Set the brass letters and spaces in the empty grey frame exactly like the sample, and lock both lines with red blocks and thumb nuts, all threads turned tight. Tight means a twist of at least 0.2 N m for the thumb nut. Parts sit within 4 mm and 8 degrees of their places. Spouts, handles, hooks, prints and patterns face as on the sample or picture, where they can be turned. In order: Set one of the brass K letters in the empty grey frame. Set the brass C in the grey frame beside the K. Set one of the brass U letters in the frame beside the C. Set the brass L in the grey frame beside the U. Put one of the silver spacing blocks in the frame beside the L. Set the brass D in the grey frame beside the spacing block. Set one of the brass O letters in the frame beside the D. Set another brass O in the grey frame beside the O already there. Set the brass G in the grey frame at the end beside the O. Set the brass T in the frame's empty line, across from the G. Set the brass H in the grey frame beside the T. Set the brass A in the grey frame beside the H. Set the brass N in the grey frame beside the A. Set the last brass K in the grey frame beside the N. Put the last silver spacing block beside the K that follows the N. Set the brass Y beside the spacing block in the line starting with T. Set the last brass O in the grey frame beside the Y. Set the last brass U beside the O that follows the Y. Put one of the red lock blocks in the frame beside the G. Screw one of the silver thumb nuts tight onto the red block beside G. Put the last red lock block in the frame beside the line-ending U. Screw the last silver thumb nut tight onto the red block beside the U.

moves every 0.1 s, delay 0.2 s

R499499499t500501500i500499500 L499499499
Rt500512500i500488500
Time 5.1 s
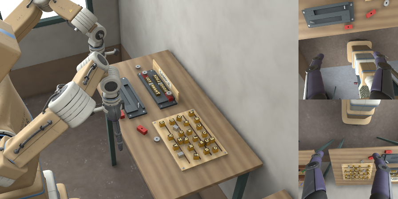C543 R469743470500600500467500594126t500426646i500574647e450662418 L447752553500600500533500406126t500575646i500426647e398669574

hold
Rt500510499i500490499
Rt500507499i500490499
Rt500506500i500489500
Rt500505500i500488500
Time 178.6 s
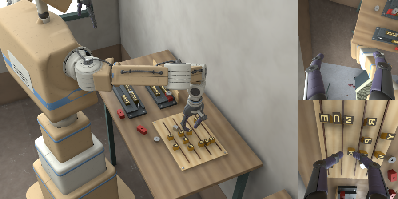C543 R546801529499600500410499456024t500479646i500520647e522699492 L420742657500600500563500423126t500575646i500426647e368658663

R489495497i500501499
R491495497
hold
Ri500501500
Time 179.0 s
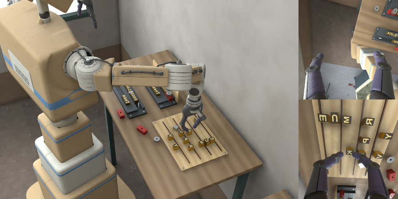C543 R543800528500600500410500456023t500479646i500519647e522698489 L420742656500600500563500423126t500575646i500426647e368658663

R499499500
hold
hold
R501502499500499499500
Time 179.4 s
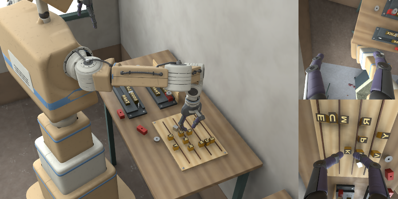C543 R543800528500600500410500456024t500479646i500520647e522697489 L420742656500600500563500423126t500575646i500426647e368658663

R503505500500498499500
R502505500
R500505500
R500503500
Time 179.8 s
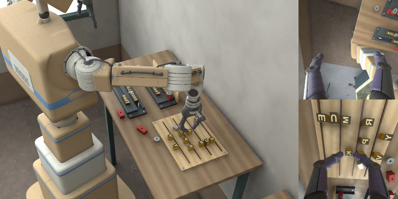C543 R544802528500600500411500455024t500479646i500520647e522699490 L420742656500600500563500423126t500575646i500426647e368658663

R501501500
R502500501
R503499502
R503498502
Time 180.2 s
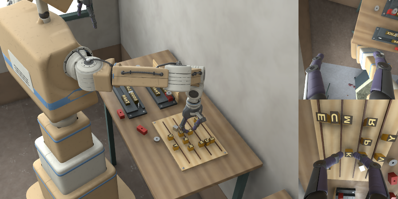C543 R545803529500600500411500455024t500479646i500520647e522700491 L420742656500600500563500423126t500575646i500426647e368658663

R503498502
R502498501
R501498500
R499497499
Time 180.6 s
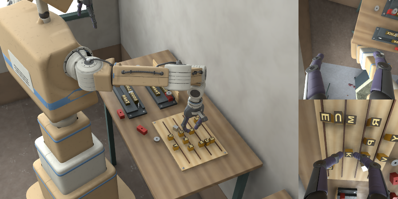C543 R547803530500600500411500455024t500479646i500520647e522700493 L420742656500600500563500423126t500575646i500426647e368658663

R497496499
R496497499
R497498498
hold
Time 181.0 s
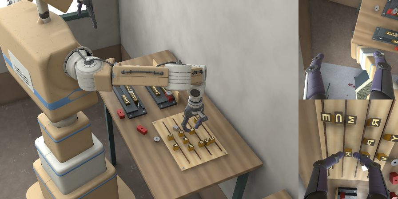C543 R546802529500600500411500455024t500479646i500520647e522699492 L420742656500600500563500423126t500575646i500426647e368658663

hold
R498498500
hold
Rt500498500i500502500
R499499501500499500500
R500500502
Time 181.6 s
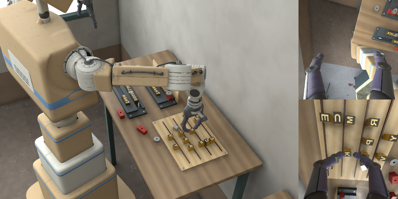C543 R546802529500600500411500455025t500479646i500521647e522699491 L420742656500600500563500423126t500575646i500426647e368658663

R500502501500499500500
R499503500
R499503499
R499502499
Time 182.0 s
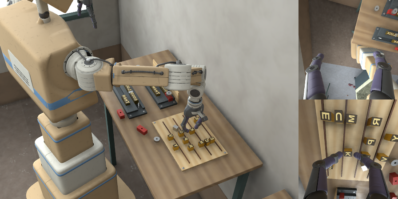C543 R546803530500600500412500453028t500477646i500522647e522700493 L420742656500600500563500423126t500575646i500426647e368658663

hold
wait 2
Rt500505500i500495500
hold
Rt500505500i500495500
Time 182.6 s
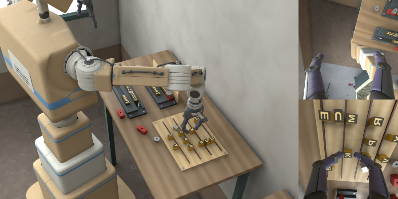C543 R546804530500600500411500453028t500478646i500522647e522701493 L420742656500600500563500423126t500575646i500426647e368658663

Rt500504499i500494498
Rt500508497i500487495
Rt500513495i500481492
R498494501t500512495i500483493
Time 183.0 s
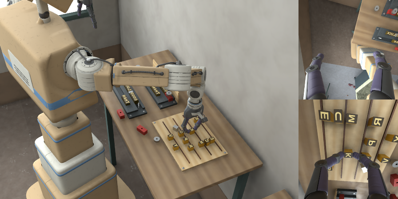C543 R546804530500600500411500453019t500482646i500518647e522701493 L420742656500600500563500423126t500575646i500426647e368658663

R496485502t500512495
R490478506
R480475513
R470478521
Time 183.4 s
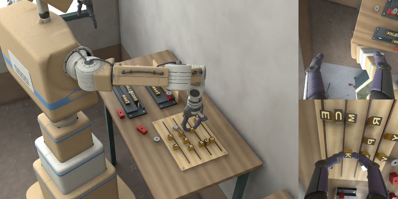C543 R545801530500600500411500454017t500483646i500517646e522698491 L420742656500600500563500423126t500575646i500426647e368658663

R463483528500501501500e499490517
R459490531
R457495531
R457498531500501500500
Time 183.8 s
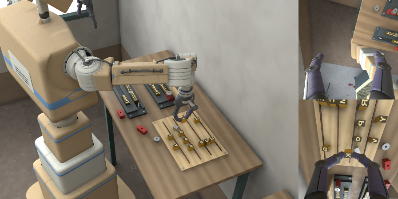C543 R532793540500600500411500454017t500483646i500517646e522694497 L420742656500600500563500423126t500575646i500426647e368658663

R455499532
R457499531
R456498532500501501500
R457498531e488502540
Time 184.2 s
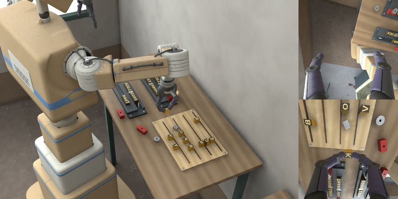C543 R513793554501600500411501455017t500483646i500517646e520695510 L420742656500600500563500423126t500575646i500426647e368658663

R456499532
R457499531501501500500
R458498530
R458498530500501500500
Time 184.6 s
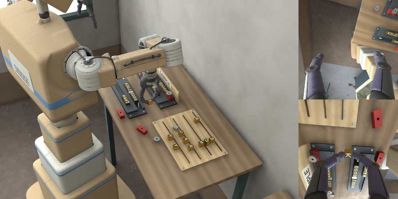C543 R495793568500600500410500456017t500483646i500517646e513697528 L420742657500600500563500423126t500575646i500426647e368658663

R457499531500501501500
R459501530
R462503527501501500500
R470507521
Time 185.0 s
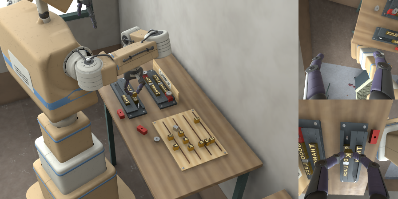C543 R476793581500600500409499458017t500483646i500517646e502700544 L420742657500600500563500423126t500575646i500426647e368658663

R481513512
R492515505
R498511501
R500506499
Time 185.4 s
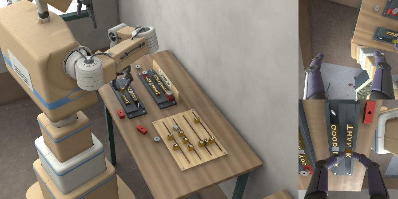C543 R465797589500600500409500458017t500483646i500517646e493704551 L420742657500600500563500423126t500575646i500426647e368658663

hold
hold
hold
hold
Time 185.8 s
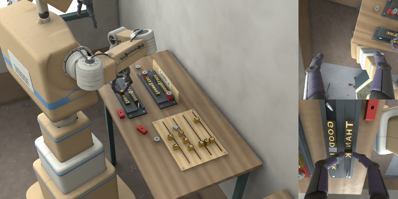C543 R465800589500600500409500458017t500483646i500517646e493706551 L420742657500600500563500423126t500575646i500426647e368658663

hold
R501499497
hold
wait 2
R501500497
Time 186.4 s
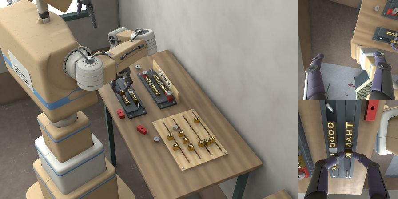C543 R465800589500600500409500458017t500483646i500517646e493706551 L420742657500600500563500423126t500575646i500426647e368658663

R501502496
R501503497
R500503498
R500502498
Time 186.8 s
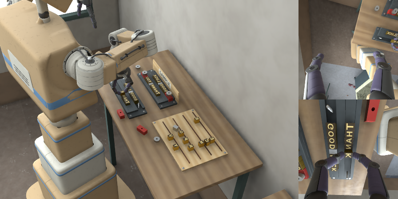C543 R466801588500600500409500458017t500483646i500517646e494706550 L420742657500600500563500423126t500575646i500426647e368658663

hold
hold
hold
R500500498e499498501
R500503497e499499501
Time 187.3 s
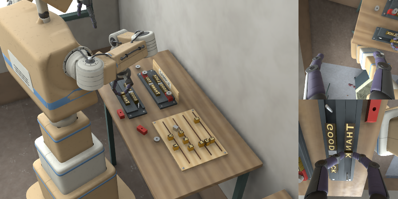C543 R466802588500600500409500458017t500483646i500517646e494707550 L420742657500600500563500423126t500575646i500426647e368658663

R500503497
R500501497
R500500498
hold
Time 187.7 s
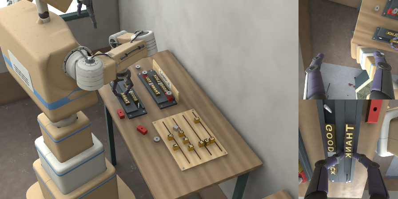C543 R466804588500600500409500458017t500483646i500517646e494707550 L420742657500600500563500423126t500575646i500426647e368658663

Ri500482493
hold
Rt500509497i500486495
Rt500503499i500495499
Rt500499500i500501500
Rt500497500i500503500
Rt500497500i500504500
hold
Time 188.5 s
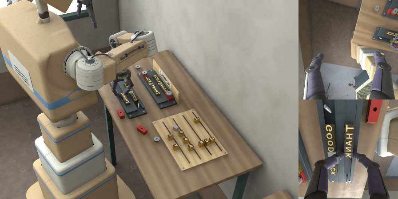C543 R466804588500600500409500458019t500482646i500518646e494707550 L420742657500600500563500423126t500575646i500426647e368658663

Rt500498500
Rt500498500
Rt500498500i500502500
R500498498
R501496498
R502490498
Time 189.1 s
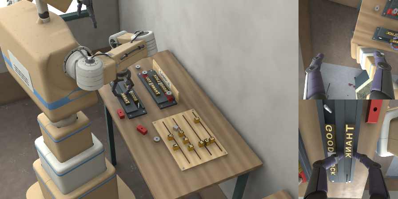C543 R466804588500600500409500458025t500479645i500520646e494707550 L420742657500600500563500423126t500575646i500426647e368658663

R504484495500502500500
R514484485500508500500t500499501i500500501
R526488475500513500500
R534493469500517500500
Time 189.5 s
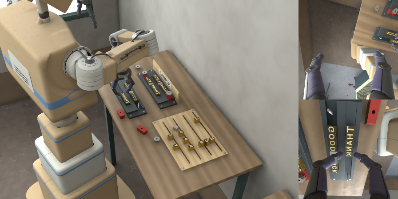C543 R467799586500600500408500461026t500479645i500522646e498704547 L420742657500600500563500423126t500575646i500426647e368658663

R538496465499519500500
R539498464499519500500
R538499465500519500500
R539499464500520500500
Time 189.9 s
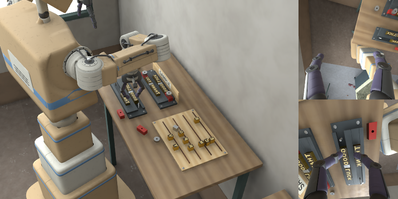C543 R483797573500600500401500485028t500478646i500522647e511703532 L420742657500600500563500423126t500575646i500426647e368658663

R539499464500520500500e518495458
R539499464500519500500
R538499465499519500500
R538499465499519500500
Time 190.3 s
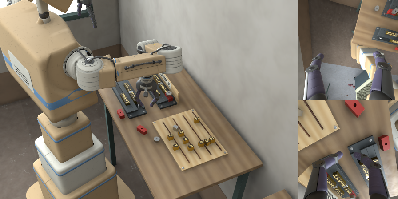C543 R500797559500600501401500514027t500478646i500522647e519701513 L420742657500600500563500423126t500575646i500426647e368658663

R538499465500519500500
R537500467500519500500
R533501470500517499500
R527502475500514499500
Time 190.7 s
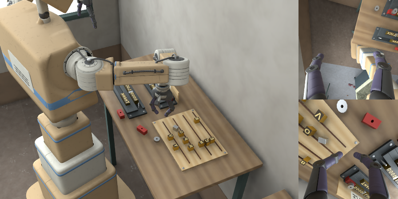C543 R517797544499600500409499541027t500478646i500522647e522701496 L420742656500600500563500423126t500575646i500426647e368658663

R521503480500511499500
R513503488499507500500
R506503494499503500500
hold
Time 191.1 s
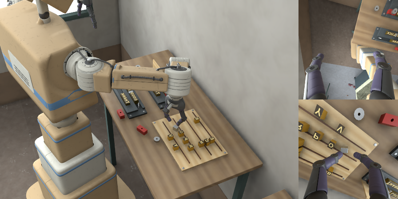C543 R528799535500600500419500558027t500478646i500522647e522702488 L420742656500600500563500423126t500575646i500426647e368658663

hold
hold
hold
hold
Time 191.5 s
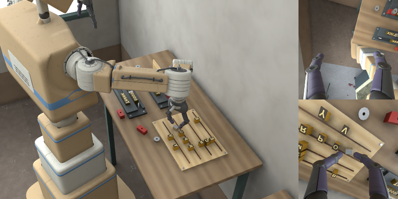C543 R529800534500600500420500559027t500478646i500522647e522702488 L420742656500600500563500423126t500575646i500426647e368658663

R498498501
hold
hold
hold
hold
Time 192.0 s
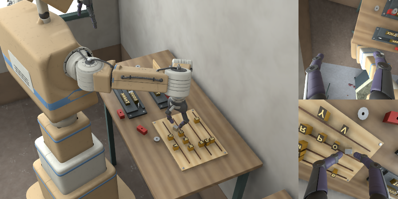C543 R529800534500600500420500559027t500478646i500522647e522702489 L420742656500600500563500423126t500575646i500426647e368658663

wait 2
R498506500501499500500
R498513500501498500500
R499513499500498499500
R499508500e500502506
hold
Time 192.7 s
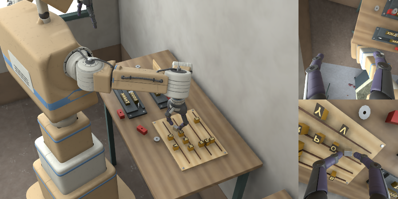C543 R529804534500600500418500558027t500478646i500522647e522705489 L420742656500600500563500423126t500575646i500426647e368658663

R499499500
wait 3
Rt500506500i500494500
hold
Rt500502499i500497499
